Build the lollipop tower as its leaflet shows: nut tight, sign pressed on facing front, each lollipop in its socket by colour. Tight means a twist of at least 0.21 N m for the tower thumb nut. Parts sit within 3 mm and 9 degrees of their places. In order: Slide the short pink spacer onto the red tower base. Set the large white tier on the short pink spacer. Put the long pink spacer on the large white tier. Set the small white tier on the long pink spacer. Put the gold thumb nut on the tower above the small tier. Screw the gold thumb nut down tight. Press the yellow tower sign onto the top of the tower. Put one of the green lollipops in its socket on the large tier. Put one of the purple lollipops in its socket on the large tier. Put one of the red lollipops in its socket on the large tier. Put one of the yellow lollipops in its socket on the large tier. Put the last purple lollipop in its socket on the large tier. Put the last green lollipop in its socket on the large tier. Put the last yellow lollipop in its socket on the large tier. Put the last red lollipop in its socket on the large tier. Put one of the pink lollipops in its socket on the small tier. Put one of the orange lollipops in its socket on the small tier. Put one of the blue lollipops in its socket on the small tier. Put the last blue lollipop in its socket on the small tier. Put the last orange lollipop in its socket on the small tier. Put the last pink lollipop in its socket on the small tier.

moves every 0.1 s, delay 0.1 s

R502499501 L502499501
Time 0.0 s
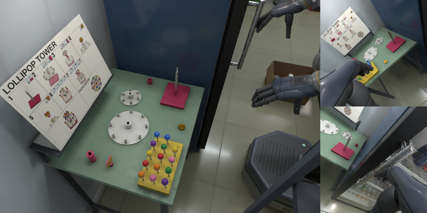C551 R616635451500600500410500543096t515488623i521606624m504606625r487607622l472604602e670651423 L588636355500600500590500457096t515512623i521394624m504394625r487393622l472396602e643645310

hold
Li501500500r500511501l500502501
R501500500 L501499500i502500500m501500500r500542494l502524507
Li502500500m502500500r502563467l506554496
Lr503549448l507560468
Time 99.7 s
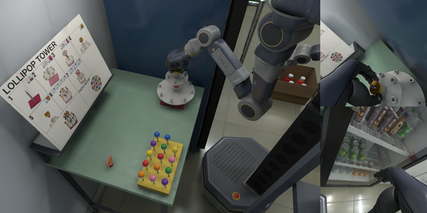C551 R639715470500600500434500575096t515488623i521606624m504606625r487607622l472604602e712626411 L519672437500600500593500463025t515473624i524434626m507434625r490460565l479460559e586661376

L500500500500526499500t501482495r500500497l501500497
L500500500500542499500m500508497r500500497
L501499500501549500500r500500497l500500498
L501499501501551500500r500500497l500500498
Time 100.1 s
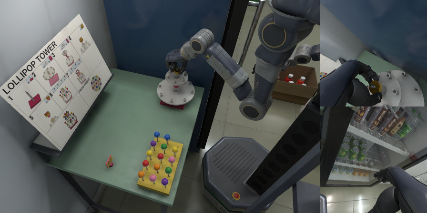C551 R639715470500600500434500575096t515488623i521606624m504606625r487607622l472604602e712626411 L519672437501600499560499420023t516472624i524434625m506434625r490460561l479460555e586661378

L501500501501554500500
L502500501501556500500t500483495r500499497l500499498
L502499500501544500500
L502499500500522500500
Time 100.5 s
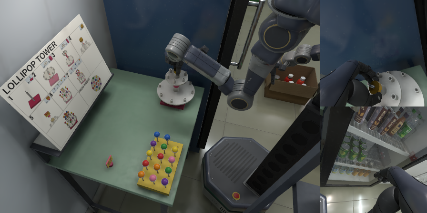C551 R639715470500600500434500575096t515488623i521606624m504606625r487607622l472604602e712626411 L519672437500600500488500401023t516472624i524435625m506434625r491459558l479460553e573660390

Lr499499499l500499498
hold
hold
L501499501500498500500t500491498i499504499m500504499
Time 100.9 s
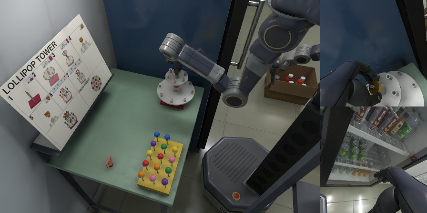C551 R639715470500600500434500575096t515488623i521606624m504606625r487607622l472604602e712626411 L519672437500600500483500402023t515472624i524435625m506434625r490459557l478459551e572660390

L501499501500497500500t501500500i500499500m500501500r501500500l500500501
L502499500500495500500t500501500i500498500m500498500
L501499500500488500500t500502500i500497500m500497500
L501500500499470500500t500503500i500496500m500496500
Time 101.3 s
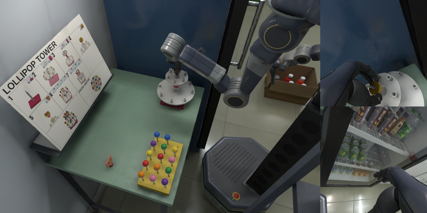C551 R639715470500600500434500575096t515488623i521606624m504606625r487607622l472604602e712626411 L519672437501600500493500400028t515475625i524433625m506432625r491459557l478459552e574660389

L500500500499453501500t501503500i500496500m500497500
L500500499500447501500
L500499498500448501500
L500499499500450501500i500499500r499501502l501502502
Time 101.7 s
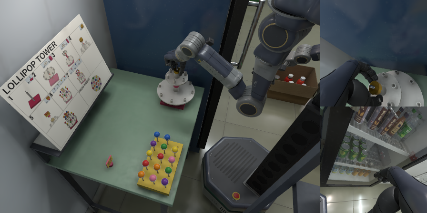C551 R639715470500600500434500575096t515488623i521606624m504606625r487607622l472604602e712626411 L519672437501600499563499422034t516478625i524429625m506429625r491459557l478459552e586661378

L500499500500450501500m500499500r499501504l500501502
L499499499500460501500l501503504
L499499500500480501500t499500500r500500506l500501505
L500500500
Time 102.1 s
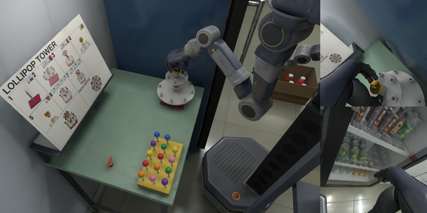C551 R639715470500600500434500575096t515488623i521606624m504606625r487607622l472604602e712626411 L519672437500600500594500467035t515478625i524428625m506428625r490460562l479461556e585661376

L500500499500499500500l500499503
Lr500500502
hold
Lt500494500i500505500m500505500
L500500500500501500500
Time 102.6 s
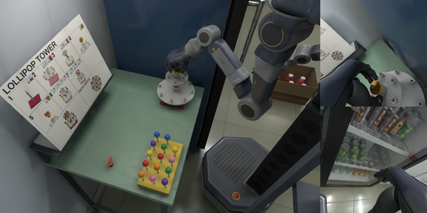C551 R639715470500600500434500575096t515488623i521606624m504606625r487607622l472604602e712626411 L518672437500600500595500467035t515478625i524429625m506428625r490460566l478461559e585661376

L500499500t500495500i500505500m500505500
L500499500t501500500i500505500m500505500
L500500500500501500500i500505500m500505500
L500500500t500497499i499500500m499500500
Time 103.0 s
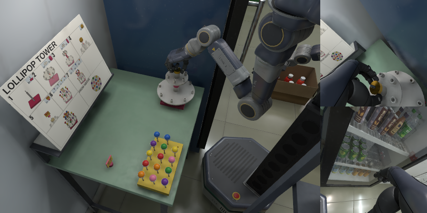C551 R639715470500600500434500575096t515488623i521606624m504606625r487607622l472604602e712626411 L518672437500600500594500466027t515477625i524435626m507435626r490460566l478461559e585661376

L500500500500502500500t501489498i499502499m500501499r500500499l501500499
L501500500500506500500t501482496i499505498m500504498r500500497l501500497
L501500499500516500500t502479495i499507498m500507497
L500500500500533500500r500500497l500500497
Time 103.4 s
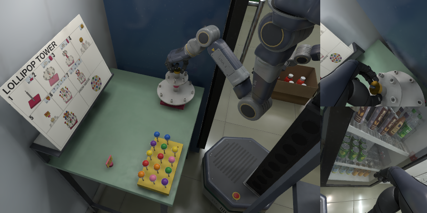C551 R639715470500600500434500575096t515488623i521606624m504606625r487607622l472604602e712626411 L519672437501600500591499459024t515474625i524435625m506435625r490460564l479460558e586661376

L500500501500546500500i499509498m500508497r500500497
L500500501501550500500t501482495l500500498
L501500501501552500500r500500497l501499498
L501500501500554500500
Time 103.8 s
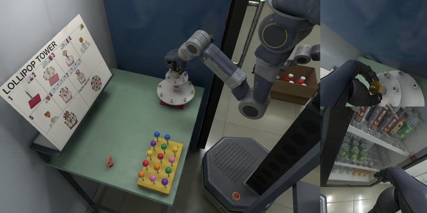C551 R639715470500600500434500575096t515488623i521606624m504606625r487607622l472604602e712626411 L519672437500600500536499407024t515474625i524435625m507435625r490460560l479460554e582661382

L501500501500554500500r500499497l500499498
L501499501501536500500
hold
L502499500500503500500t500481495i499508498r500499498l500499498
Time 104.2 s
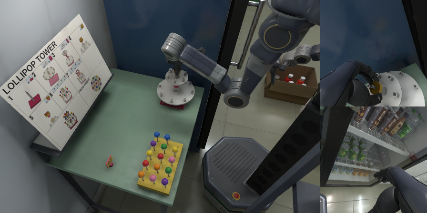C551 R639715470500600500434500575096t515488623i521606624m504606625r487607622l472604602e712626411 L519672437500600500484500401024t516474625i524435625m507436625r490459558l479459552e572660390

hold
hold
L501500501499498500500t500485496i499506498m499506498r499499500
L501500501499497500500t500494499i499502499m500502499r500499500
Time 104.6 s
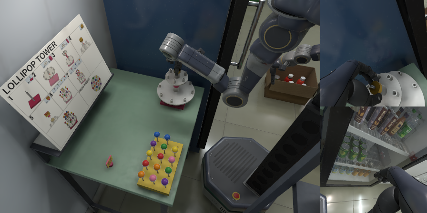C551 R639715470500600500434500575096t515488623i521606624m504606625r487607622l472604602e712626411 L519672437500600500484500401024t515474625i524436625m506435625r490458556l478458551e572660390

L501500500500495500500t500501500i500499500m500499500r500500501
L501500500500489500500t501502500i500498500m500498500r500501500
L501500500500471500500t501503500i500496500m500497500
L500500500500452500500t501503500i500495500m500496500
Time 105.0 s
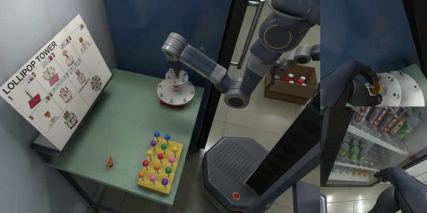C551 R639715470500600500434500575096t515488623i521606624m504606625r487607622l472604602e712626411 L519672437500600499499499400028t515477625i524434625m506433625r490459556l478458551e577661387

L500499499500446500500t500503499i500494500m500495500r500502502l500502504
L501499498500447501500t500501499r500501506l500501503
L500499499500449501500l501502506
L499499499500450501500t500499500r500500503
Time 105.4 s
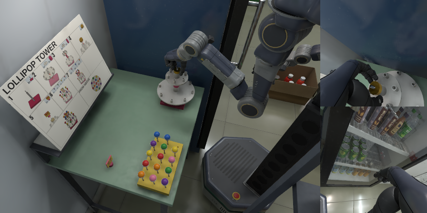C551 R639715470500600500434500575096t515488623i521606624m504606625r487607622l472604602e712626411 L519672437501600499571499429036t515479624i524428625m506428625r490460560l478460554e586661376

L499499499500461501500r500500502l500500503
L500500500500482501500r500500502l500500502
L500500500r500500502l500500502
Lr500500502
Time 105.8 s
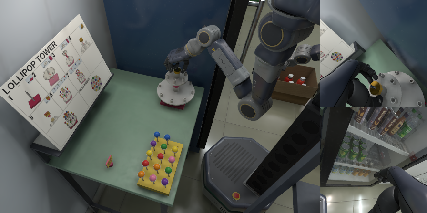C551 R639715470500600500434500575096t515488623i521606624m504606625r487607622l472604602e712626411 L518672437500600500594500467036t515479624i524428625m506428625r490460564l479461558e585661376

Lr500500502
Lt500495500i500505500m500505500
hold
Li500505500m500505500
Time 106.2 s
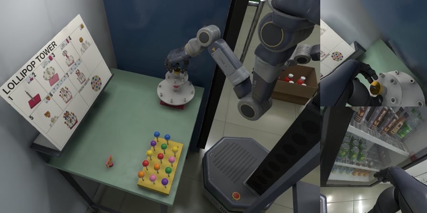C551 R639715470500600500434500575096t515488623i521606624m504606625r487607622l472604602e712626411 L518672437500600500594500467031t515477624i524430625m506431625r490460566l479461559e585661376

L500500500t500501500i499505500m500505500
L500500500500501500500i500505500m500505500
Li500505500m500505500
L500500499500503500500t500496499i500501499m500501499
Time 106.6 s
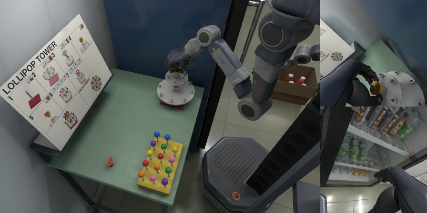C551 R639715470500600500434500575096t515488623i521606624m504606625r487607622l472604602e712626411 L518672437500600500594500466027t515477624i524435626m506436626r490460566l479461559e585661376

L501500499500506500500t501488498i499503499m500503498r500499498l500500499
L502500499500518500500t501482496i499506498m500506497r500500497l501500497
L501500500500536499500t501482496i499508498m499507497r500500497
L501501501500548499500i498510497m499509497r500500497l501499497
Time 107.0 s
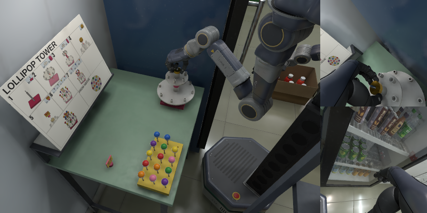C551 R639715470500600500434500575096t515488623i521606624m504606625r487607622l472604602e712626411 L518672437500600499585499447023t515474624i524435625m506436625r490460563l479461557e586661376

L501500501500551500500r500500497
L502500500501552500500m500508497r500500497l500500498
L502501500501554500500i499510497r500500497l500500498
L502500500501551500500
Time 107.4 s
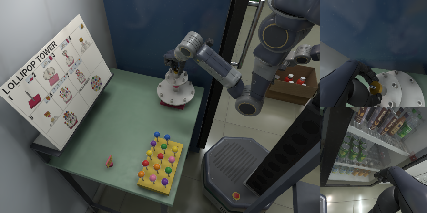C551 R639715470500600500434500575096t515488623i521606624m504606625r487607622l472604602e712626411 L519672437501600500522499403023t515474624i523435625m506437625r490460560l479460554e578661386

L502500500500531500500r500499498l500499498
L501500500500510500500
hold
L502500499500500500500r499499499l500499499
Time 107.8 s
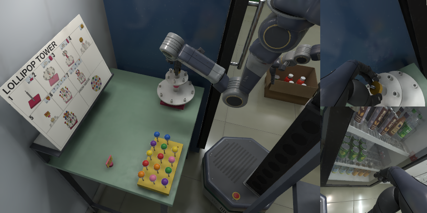C551 R639715470500600500434500575096t515488623i521606624m504606625r487607622l472604602e712626411 L519672437500600500484500401023t515474624i524436625m506437625r491459558l479459552e572660390

Lt500488497i499507498m500505498
L501500499500499500500t500497500i500502500m500502500r501500500l500501500
L501500499500497500500t500501500i500499500m500499500r501501501l500501501
L501500499500494500500t500502500i500498500m500498500
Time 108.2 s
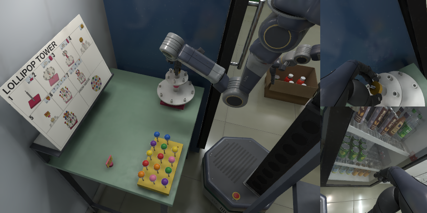C551 R639715470500600500434500575096t515488623i521606624m504606625r487607622l472604602e712626411 L519672437500600500485500401025t515475625i524435625m506436625r491459557l478459552e572660390

L501500499500487500500t501503500i500496500m500497500
L501500500500469500500t501504500i500495500m500495500
L500500500499452501500i500495500m500494500r499500503l501501502
L500499499499447501500t500501500r499501504l501502503
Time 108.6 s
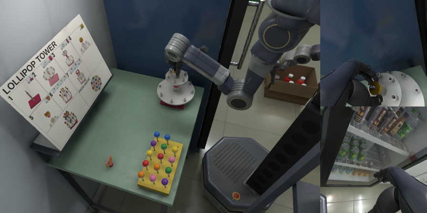C551 R639715470500600500434500575096t515488623i521606624m504606625r487607622l472604602e712626411 L519673437501600499521499402033t515479625i524430625m506432625r491460558l478459553e581661383

L500498499500448501500t500499500l500501505
L500499499501449501500r500500502
L499499499500450501500r500500502l500500503
L499498500500463502500r500500502
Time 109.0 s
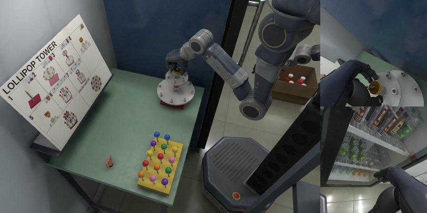C551 R639715470500600500434500575096t515488623i521606624m504606625r487607622l472604602e712626411 L519673437501600499584498446036t515479625i524428625m506428625r490460562l478461558e586661376

L499498501500484501500r500500502
L500500500500497500500r500500502l501500501
hold
Lt500499500i500501500
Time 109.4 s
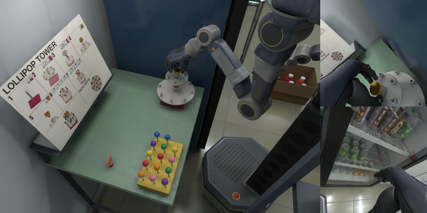C551 R639715470500600500434500575096t515488623i521606624m504606625r487607622l472604602e712626411 L518672437500600500594500467035t515479625i524428625m506428625r490460565l479461559e585661376

Lt500494500i500505500m501505500r500499501
hold
Lt500495500i500505500m500505500
L500500499500501500500t500500499i500505500m500505500
